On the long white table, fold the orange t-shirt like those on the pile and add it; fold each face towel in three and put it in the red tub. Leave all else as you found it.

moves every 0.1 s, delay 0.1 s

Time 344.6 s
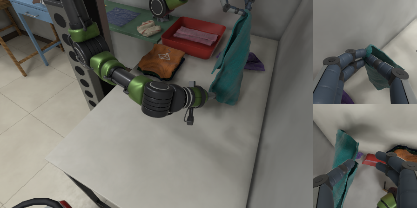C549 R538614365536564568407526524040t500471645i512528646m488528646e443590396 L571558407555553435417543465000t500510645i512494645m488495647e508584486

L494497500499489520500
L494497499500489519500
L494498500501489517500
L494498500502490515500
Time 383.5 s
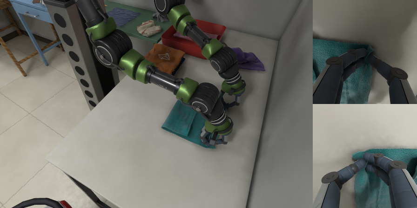C549 R554656342500600500407500537000t500494643i512506644m488508645e464584391 L579656390500600499589499454000t500511646i512495647m488494647e514571463

R490487506498500495500 L491486506498501496500
R487481508497500494500t500504498 L488481508497501494500
R484478509496500493500m500494498 L485478510496500494500
R483479509496500493500 L483479511497500493500
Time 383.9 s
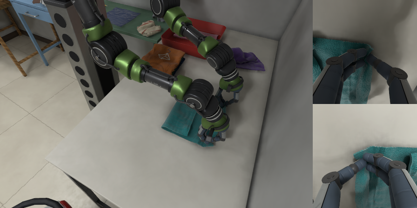C549 R552653344506600498407506537000t500494642i512505644m488508645e458586394 L577652391505600497588494453000t500511646i512495647m488494647e509576467

R484482509496500494500 L484482510497500494500
R486486507497500495500 L487486508497500495500
R491491505 L492491506
R495495503
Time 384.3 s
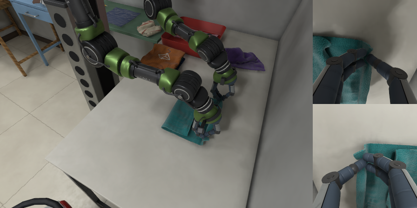C549 R547647346513599494408514536000t500494642i512505644m488508645e449590399 L572646394512599494588487454000t500511646i512495647m488494647e502582475

L498498502500500499500
hold
hold
hold
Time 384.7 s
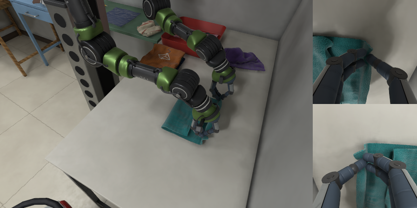C549 R546646346513599494408515536000t500494642i512505644m488508645e448590400 L572646394513599493587486454000t500511646i512495647m488494647e500583477

R496496502499499499500 L496497502499500499500
R493493504 L493494504499500498500
R489490506498499497500 L489491506498499497500
R486488508497499496500 L486489508498499496500
R482488510497499495500 L482489510497499494500
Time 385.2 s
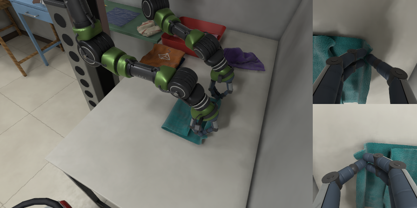C549 R545645347514599493408516535000t500494642i512505644m488508645e445591401 L570644395514599493587484454000t500511646i512495647m488494647e498584479

R479488511496499494500 L479489512497500493500
R477489513496499493500 L476491514496500493500
R475492514496499493500 L475492515496500493500
R473495515496499493500 L474495515496500493500
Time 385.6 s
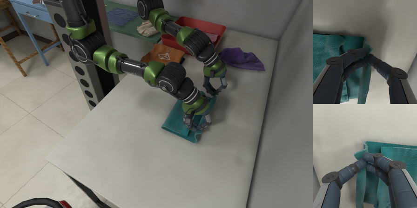C549 R539641350521597489409523533000t500494642i512505644m488508645e436592406 L564641398521597489586476455000t500511646i512495647m488494647e492588486

R473498515496499493500 L474498515496500492500
R473500515495499493500 L474501515496500492500
R474502514495499492500 L474503515496500492500
R474505514496499492500 L475506515496500493500
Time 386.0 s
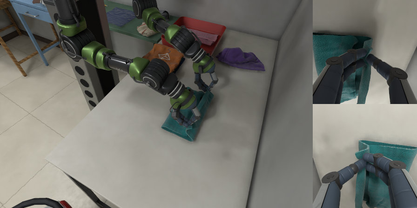C549 R530640355529595485410532531000t500494642i512505644m488508645e425592413 L556640402529594485584467457000t500511646i512495647m488494647e485591495

R475508513496499492500 L476509514496500493500
R476512513496499493500 L477512513496500493500
R478514512495499493500 L478514512496500492500
R480515511495499493500 L480515511496500492500
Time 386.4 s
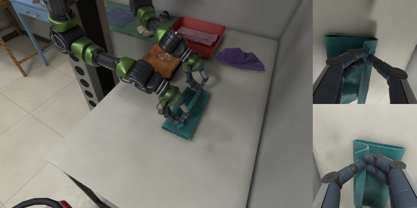C549 R522642359537591481413541528000t500494642i512505644m488507645e414590420 L548642406537591481581458458000t500511646i512495646m488494647e480592504

R483516510496499493500 L483516510496500493500
R485515508496499493500 L486516509497500494500
R488514506497499494500 L489515507497500495500
R490512504497500496500 L491512506498500495500
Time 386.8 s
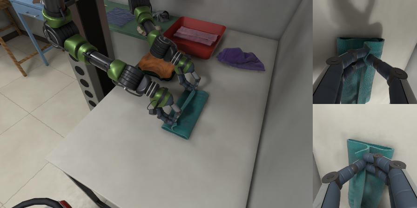C549 R517647362544587477416549525000t500494642i512505644m488507645e407588425 L543647409544587477577450460000t500511646i512495646m488494647e477592510

R493510503498500497500 L493510504498500496500
R495506502
hold
hold
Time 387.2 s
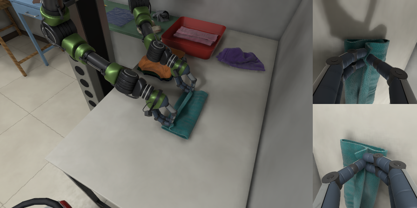C549 R514651363548584475419553524000t500494642i512505644m488507645e405587427 L540651411548584475574446461000t500511646i512495646m488494647e477592512

hold
hold
R500499500t500504499 Lt500487494
R501499500500501501500t500499500i500503500m500500499 L500499501500500501500t500493496i500502498m500503498
Rt500490502i500511502m500509501 L500499501501501502500t500504498i500491500m500492500
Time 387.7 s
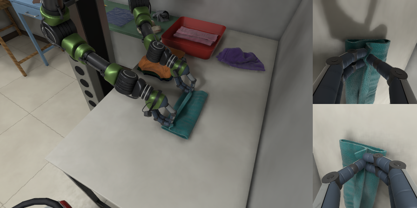C549 R514651363548584475419553523000t500494643i512505644m488507645e405587427 L540651411549584475574446461000t500511646i512495646m488494647e477592512

R501498500501501502500t500483503i500517503m500514502 L501499501501501503500t500512499i500483500m500484500
R500498500502501502500t500484503m500514502 L500498500501500503500t500514500i500482501m500483500
R500498500502501503500i500510501 L500498500501500503500m500488500
R500498501502500503500 L499498500502500504500t500504500i500495500m500495500
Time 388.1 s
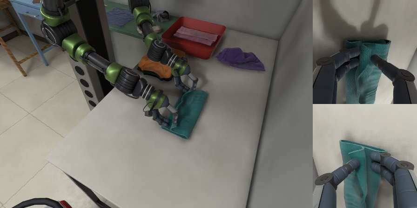C549 R515651363546585476418551525023t500479645i512519647m488519647e405587426 L540651411546586476576448460024t500522645i512480646m488480646e477592512

R499498501502500504500m500502500 L499498500502500505500
R499497502503500505500 L499497501503500505500
R498497502503500506500 L498497501503500505500
R497497502503500506500 L498497502503500506500
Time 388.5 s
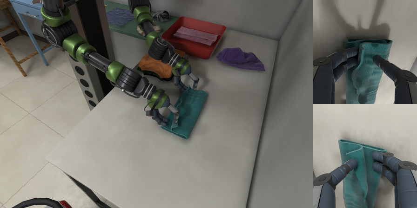C549 R514650363542588478416547526028t500477646i512522646m488522647e406588426 L540650411541588478578453459029t500524645i512478646m488478646e477592511

R496498502503500507500 L497498502503500506500
R495498503504500507500 L495498503504500507500
R494498504504500508500 L493498503504500508500
R492499505504500508500 L491499505505500508500
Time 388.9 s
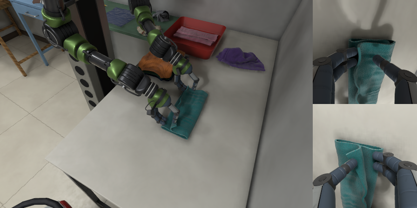C549 R513650364535592482412539528029t500477646i512522646m488522647e407588425 L539650411535592482581461457029t500524645i512478646m488478646e477592510

R490499506504500509500 L489499505505500509500
R489499507505500509500 L488499506505500509500
R489499508505500509500 L488499505505500510500
R489498508505500510500 L488498505505500510500
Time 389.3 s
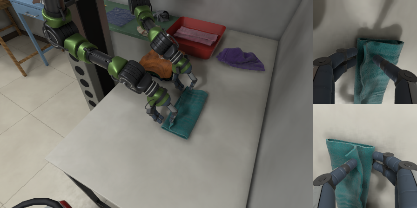C549 R510650366526596486409529530029t500477646i512522646m488522647e407588424 L535650413525596487585471456029t500524645i512478646m488478646e478592509

R490497509505500510500 L488497504505500510500
R491495509505500510500 L488495503505500510500
R492493508505500510500 L489493502505500509500
R496492507505500509500 L492491500505500509500
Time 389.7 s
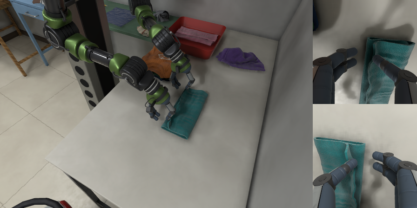C549 R507649368515599492406517531029t500477646i512522646m488522647e408589423 L531649414514599492587484454029t500524645i512478646m488478646e478592508

R500491506505500508500 L495490497504500508500
R505489504504500507500 L499489495504500507500
R508487503504500507500 L502488493503500507500
R511485502503500506500 L506486490503500506500
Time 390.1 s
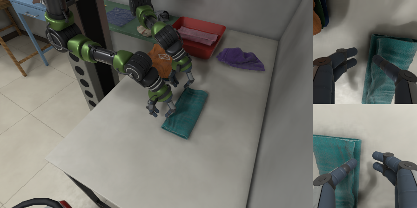C549 R507646370506600497405507532029t500477646i512522646m488522647e411590421 L530646413506600497588494454029t500524645i512478646m488478646e480592504

R514485502503500505500 L507486489503500505500
R511489502 L506488491
R506493501
R501497501
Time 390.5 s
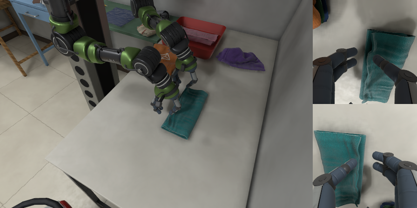C549 R511642370501600500405501532029t500477646i512522646m488522647e417591417 L532642410500600500589500454029t500524645i512478646m488478646e482591498

hold
hold
hold
R502500500t500492500i500508500m500508500 L502500499t500509500i500491500m500491500
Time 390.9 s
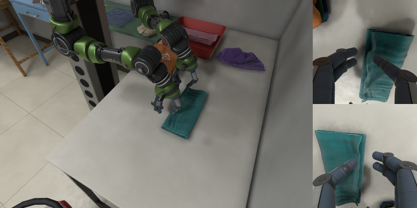C549 R511642371500600500405501532029t500477646i512522646m488522647e418591417 L532642410500600500589500454029t500524645i512478646m488478646e483591497

R506499499500499500500t500487500i500513500m500513500 L504499497t500512500i500487500m500487500
R510498498500498501500 L507498494
R512498498500497501500i500507500 L509498493
R515498497 L512498491t500503500
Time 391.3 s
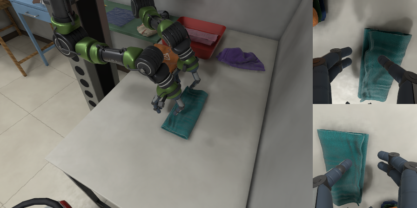C549 R513642370500600500405500531051t500465646i512533646m488533647e419591416 L534641408500600500589500454051t500534645i512467646m488466647e483591496

R516499497500497500500 L513499491
R517499497 L513499490
R517500497500498500500 L513501490
R516504497 L513504490
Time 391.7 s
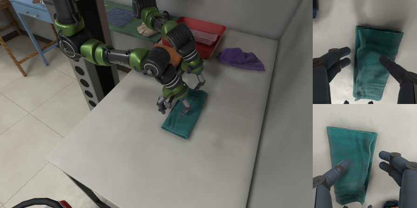C549 R518642369499600500404500528054t500464646i512534646m488535647e424592413 L538641405500600500589500454054t500536645i512465646m488465646e485590492

R516507496500499500500 L513508491
R513512497 L511512493
R511513497 L508514494
R506515499 L505515497
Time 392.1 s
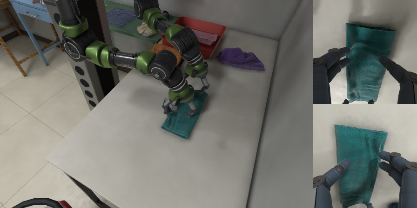C549 R523644367499600500404499527054t500464646i512534646m488535647e429592411 L542644402500600500589500454054t500536645i512465646m488465646e488589488

R504515499 L502516499
R501516500 L501515500
R500515500 L500515500
R500514501 L500513500
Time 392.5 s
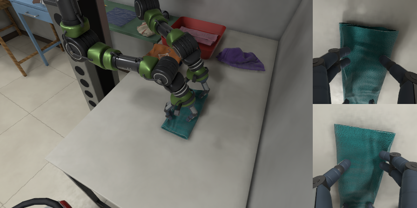C549 R525649367499600500404499527054t500464646i512534646m488535647e430592410 L543650401500600500589500454054t500536645i512465646m488465646e489589487

R500510501 L500510501
R500507501 L500506501
hold
hold
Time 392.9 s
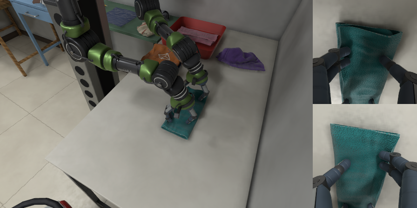C549 R525653367499600500404499527054t500464646i512535646m488535647e431592410 L543653401500600500589500454054t500536645i512465646m488465646e489588486

L500500501500500501500
R499499501
hold
hold
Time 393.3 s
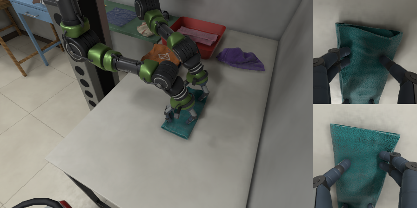C549 R525653367499600500404499527054t500464646i512535646m488535647e431592410 L543653401499600500589501454055t500536645i512465646m488465646e489588486

L499499501
R499500501 L499500501
R499501501 L499501501
R499502501 L499502501
R500503501
L499501501
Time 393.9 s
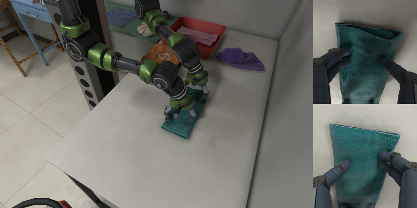C549 R525653367499600500404499527054t500464646i512535646m488535647e431592410 L543653401499600500589501454054t500536645i512465646m488465646e489588486

R500502501 L500501501
L500502501
hold
R499501501
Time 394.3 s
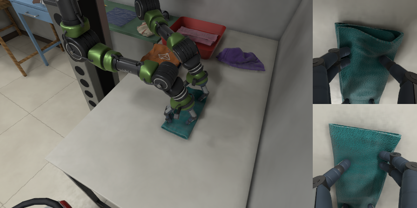C549 R525654367499600500404499527054t500464646i512535646m488535647e431592410 L543654401499600500589501454054t500536645i512465646m488465646e489588486

R499502501i500501500 L499502501
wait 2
Lt500500501i500500501
R499502501t500500499 L500502501
Lm500500501
hold
Rm500501500 Lt500501500
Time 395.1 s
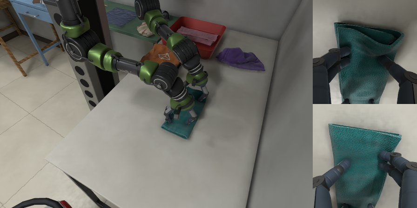C549 R525654367499600500404499527054t500464645i512535646m488535646e431592410 L543654401500600500589500453054t500535646i512465647m488465647e489588486

Lm500501500
Rt500500501i500501501
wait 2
Rt500505500i500495500m500496500 Lt500495500i500506500m500506500
R499502501
Rt500505500i500495500m500495500 Lt500495500
Rt500505500i500495500m500496500 L499502501t500494500i500506500m500506500
Rt500505500i500495500m500496500 Lt500494500i500506500m500506500
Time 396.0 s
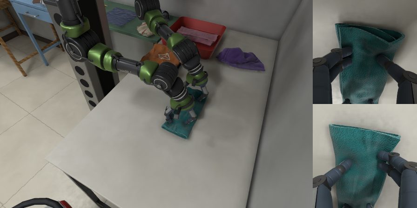C549 R525654367499600500404499527048t500467645i512532647m488532646e431592410 L543654401499600500589501454047t500532646i512469647m488469647e489588486

Rt500505500i500495500m500496500 L499503501t500494500i500506500m500506500
Rt500505500i500494500m500496500 Lt500494500i500506500m500506500
R499502500t500505500m500496500 L500502502t500494499i500506499m500506499
Rt500505500i500494500m500496500 Lt500494499i500506499m500506499
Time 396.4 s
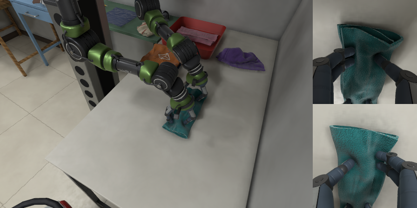C549 R525654367499600500404499527039t500472645i512528647m488529646e431592410 L543654401499600500589501454036t500526646i512474647m488474647e490588486

Rt500505500i500494500m500496500 L500502502t500494500i500506500m500506500
Rt500505500m500496500 Li500505500m500505500
Rt500505500i500494500m500496501 Lt500495500i500505500m500505500
Rt500505500i500494500m500496501 L500503501t500494500i500506500m500506500
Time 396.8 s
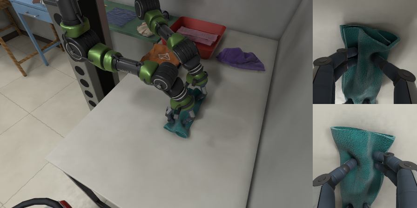C549 R525654367499600500404499527031t500476646i512523647m488525646e431592410 L543654401499600500589501454026t500521646i512479647m488478647e490588486

Rt500505500i500494500m500496500 Lt500494500i500506500m500506500
Rt500505500i500494500m500495500 Lt500494500i500506500m500506500
Rt500506500i500494500m500494500 L499502502t500498499i500507499m500507499
Rt500506500i500494500 Li500508499m500508499
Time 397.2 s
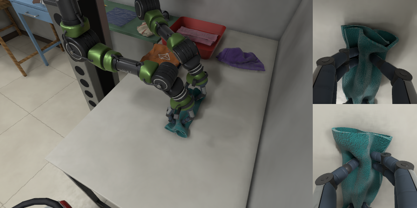C549 R525654367500600500404500527023t500480646i512519647m488521647e431592410 L543654401499600500589501454019t500517647i512482648m488481648e490588486

Rt500504499i500493499m500494499 L499503502i500508499m500508499
Rt500501499i500493499m500494499 Li500507499m500508499
Ri500492499m500494500 L500503502t500498499i500508499m500505499
Lt500493498i500506498m500506498
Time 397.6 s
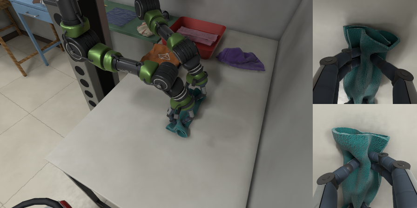C549 R525654367500600500404500527017t500481646i512514647m488516647e431592410 L543654401499600500589501453017t500519646i512486648m488485648e490588486

Ri500493499m500494499 Lt500488496i500509496m500509496
Ri500498499m500493499 Lt500484494i500512495m500513495
Rt500502499m500493499 L500502502m500512495
L500502502
Rt500505498i500495498m500497498
Rt500510497i500491497m500493497 L500503502
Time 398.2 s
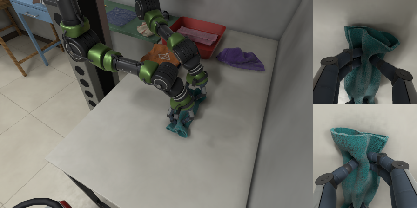C549 R525654367499600500404499527016t500480646i512512647m488513648e431592410 L543654401499600500589501453012t500516645i512488647m488487647e490588486

Rt500514495i500488496m500490496
Rt500515495i500488496m500489496
R499501501
R499502501
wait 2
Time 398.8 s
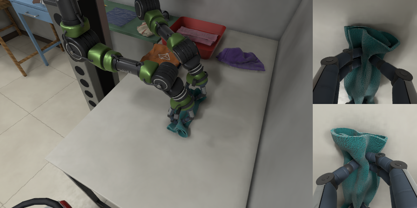C549 R525654367500600500404500527011t500483645i512509646m488512647e431592410 L543654401499600500589501453011t500516645i512488647m488487647e490588486

hold
hold
hold
R499503500
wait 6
R499502501
hold
hold
hold
hold
R499494501 L499494502500500499500
R499484501 L499485502
R499470501 L499471503
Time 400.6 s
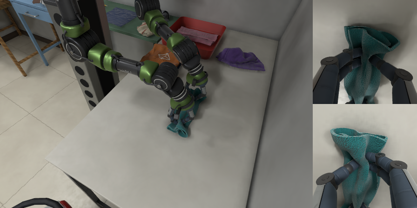C549 R525654367500600500404500527011t500483645i512509646m488512646e431592410 L543654401499600500589501453011t500516645i512488647m488487647e490588486

R499459501500499499500i500490496 L499460503500499499500
R500452502500498499500 L499452505500498499500
R502450504500496500500 L498450507500496500500
R506449505500493500500 L498450509500494500500
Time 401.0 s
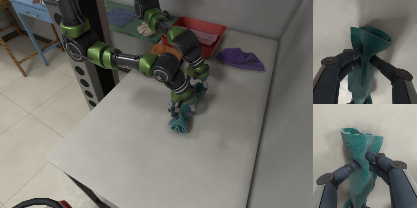C549 R525643367500600500403500526010t500483645i512509647m488511646e430592410 L543643402500600500589499454011t500516645i512489647m488488646e489589487

R508451506500491500500 L498452512500491500500
R509457506500490500500 L498458512500490500500
R508465506500491500500 L497466511500491500500
R505478505 L497478508501494500500
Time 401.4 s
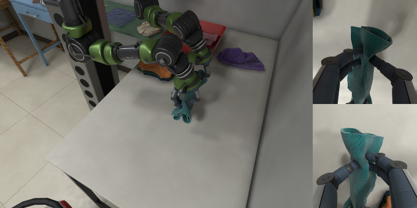C549 R527628369500600500402500518010t500483645i512509647m488511646e434592408 L543628404501600499592499462010t500516645i512489647m488488646e488589488

R503488503 L498489505
hold
hold
hold
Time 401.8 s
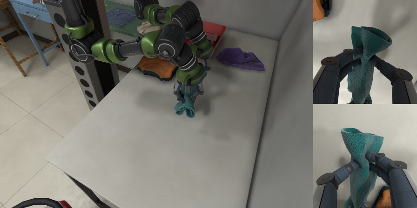C549 R529622370500600500401500513010t500484645i512509647m488511646e436592407 L542622406500600500594500466010t500515645i512489647m488488646e488589487

hold
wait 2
B500499507
B500497523
B499495540
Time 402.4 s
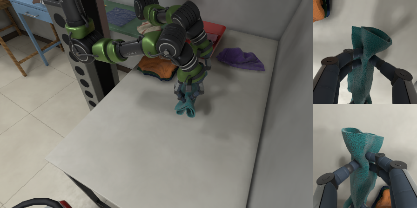C549 R530622371500600500401500512009t500484645i512509647m488511646e437592407 L543622407500600500595500467010t500515645i512489647m488488646e488589487

B499493548
B499494542
B500497525
hold
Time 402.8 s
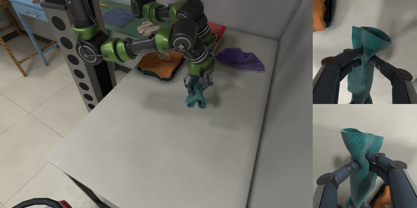C549 R540622381500600500400500500009t500484645i512509647m488511646e443592406 L548622419500600500598500479010t500515645i512489647m488488646e485589491

hold
hold
hold
hold
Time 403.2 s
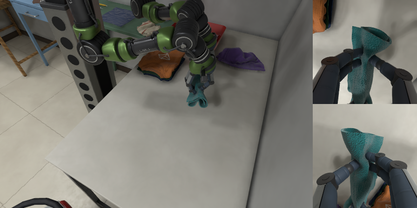C549 R540622381500600500400500499009t500484645i512509647m488511646e443592406 L548623419500600500598500479010t500515645i512489647m488488646e484589492

R502498505500498500500 L499499504500498500500
R505498509500495500500 L499498507500496500500
R508497514500492500500 L499497512500494500500
R510496518500490500500 L499496515500492500500
R512495522500488500500 L499496518500490500500
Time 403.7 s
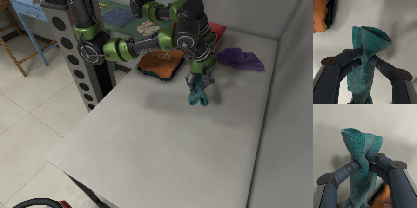C549 R541622383500600500400500496009t500484645i512509647m488511646e444592405 L548622421500600500598500482010t500515645i512489647m488488646e484589493

R514494525500487500500 L499495521500488500500
R516495529500485500500 L498495524500487500500
R518494533500484499500 L498494527500486500500
R520494537500482499500 L497495530500484500500
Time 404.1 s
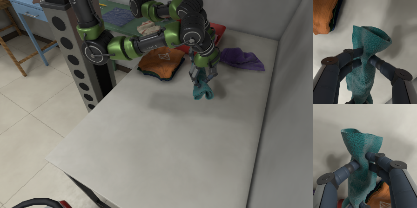C549 R546621391500600500402500482009t500484645i512509647m488511646e448591405 L548621427500600500600500494010t500515645i512489647m488488646e483590495

R521494540500481500500 L497494534500483500500
R522494543500481500500 L497495536500482500500
R523495544500480500500m500491496 L497495538500482500500
R523495546500481500500 L496495539500481500500
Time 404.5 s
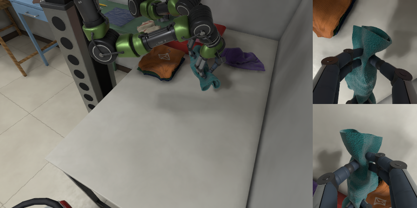C549 R553619403500600500407500462009t500484645i512509647m488511646e455590406 L547619437500600500599500513010t500515645i512489647m488488646e480591500

R523496546500481500500 L496496540500481500500
R522496548501481500500 L495496540500481500500
R520496550501481500500 L496497541500482500500
R518496553501481499500 L495497542501481500500
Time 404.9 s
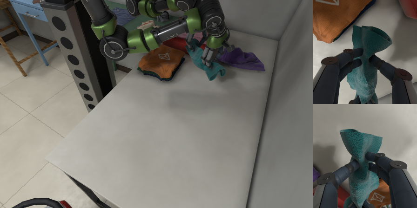C549 R560618418500600499418499443009t500484645i512509647m488511646e464588408 L546618450500600499594500533010t500515645i512489647m488488646e476592506

R516497556500481499500 L495497544501481500500
R513498558500482499500 L494498546501480500500
R511498560500482500500 L493498547500481500500
R510498560501483500500 L493498548500481500500
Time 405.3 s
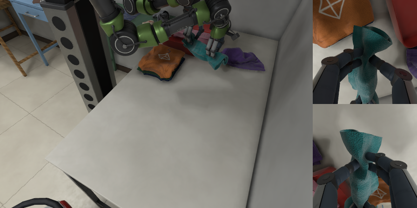C549 R566617435500600499432500427008t500485645i512509647m488510646e472585412 L545617464500600500585500552009t500515645i512489647m488488646e472592511

R509498560501484500500 L493498548500482500500
R508499559501485500500 L493498549501483500500
R507499558501486500500 L492499549501484500500
R505499558500487500500 L492500550501485500500
